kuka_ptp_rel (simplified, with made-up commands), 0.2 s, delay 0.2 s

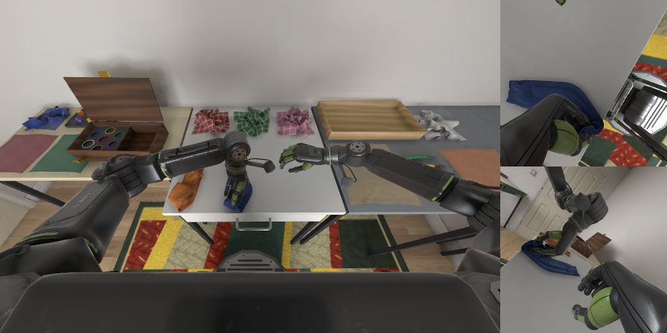R joints 52 60 -75 98 140 -36 -84, 445 -140 851, 12 48 -87, 22 85 49, 24, tips 15 27 124, 21 66 125, 4 67 125, -13 67 122, -27 68 110. L joints 59 21 -78 99 70 -101 51, 325 52 814, -68 31 -67, -61 28 74, 2, tips 15 -39 124, 21 -56 126, 4 -56 125, -12 -51 122, -28 -53 109. Torso joints 400. Base. Head 0 55. Camera 95 -2 1362, 57 0 -82, 0 -100 0

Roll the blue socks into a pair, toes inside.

R: GRIP(24.0)
L: PTP_REL {A1 0.16, A2 -0.39, A3 0.04, A4 -0.98, A5 -0.03, A6 0.11, A7 -0.57}
L: GRIP(0.0)
L: SET_thumb({thumb_x 0.0, thumb_y 1.9, thumb_z 1.0})
